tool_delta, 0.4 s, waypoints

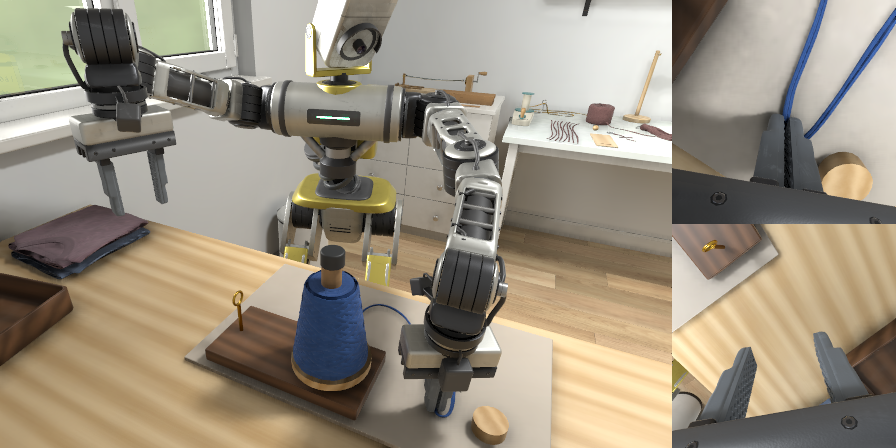R -271 246 543, 0 100 0, -72 0 -70, 50. L 142 471 399, -1 100 9, 100 1 4, 3. Base. Camera 495, 1 46 89, 100 -2 0

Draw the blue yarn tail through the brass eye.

R500500500 L498501499499500500497 B500500500
